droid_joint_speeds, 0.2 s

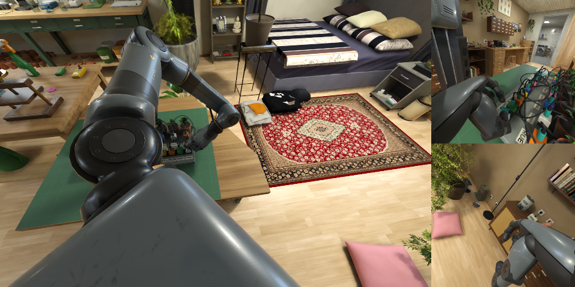R joints 134 94 -131 121 -90 106 -40, 391 -338 297, -1 0 -100, -20 -98 0, 28, tips 17 16 108, 27 77 109, 6 44 75, -13 40 67. L joints 80 72 -121 92 -73 98 59, 305 402 89, -28 62 -73, 94 33 -8, 8, tips 18 -29 108, 25 -63 109, 6 -44 75, -13 -40 67. Torso joints 620. Base. Head 43 54. Camera 103 50 625, 42 40 -81, 68 -73 0

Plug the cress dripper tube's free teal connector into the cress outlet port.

[0.00, -0.01, 0.00, 0.00, 0.01, 0.00, 0.01, 0.71, 0.000, 0.000, 0.000, 0.000, 0.000, 0.000, 0.000, 0.000, 0.000, 0.000, 0.000, 0.000, 0.04, 0.09, 0.05, 0.13, -0.12, 0.06, -0.64, 0.92, 0.000, 0.000, 0.000, 0.000, 0.000, 0.000, 0.000, 0.000, 0.000, 0.000, 0.000, 0.000, 0.000, 0.000, 0.000, 0.00, 0.00, 0.00]
